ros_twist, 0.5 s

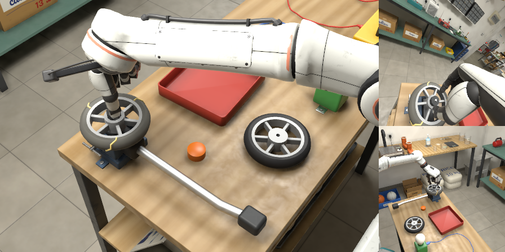R 741 152 170, -1 -1 -100, 84 -55 0, 25, tips 21 34 177, 21 100 178, 9 61 105, -14 57 94, -31 56 85. Camera 171 565 878, 42 -49 -76, -77 -64 -1

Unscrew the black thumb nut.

twist: {linear: {x: 0.003, y: -0.001, z: -0.032}, angular: {x: 0.00, y: 0.00, z: 0.00}}
gripper: {position: 0.027}
thumb: {thumb_x: 0.000, thumb_y: 0.000, thumb_z: 0.000}
index: {index_x: 0.000, index_y: 0.000, index_z: 0.000}
middle: {middle_x: 0.000, middle_y: 0.000, middle_z: 0.000}
ring: {ring_x: 0.000, ring_y: 0.000, ring_z: 0.000}
little: {little_x: 0.000, little_y: 0.000, little_z: 0.000}
